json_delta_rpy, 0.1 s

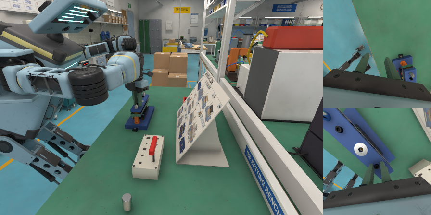R 496 -137 120, 1 1 -100, 72 -70 0, 19. L 463 182 166, 0 -1 -100, 71 -71 1, 45. Base. Camera 506 -919 449, 13 90 -42, 99 -14 0

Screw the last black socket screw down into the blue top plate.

{"right": {"rotation": {"roll": -0.3, "pitch": -0.1, "yaw": 12.6}}}
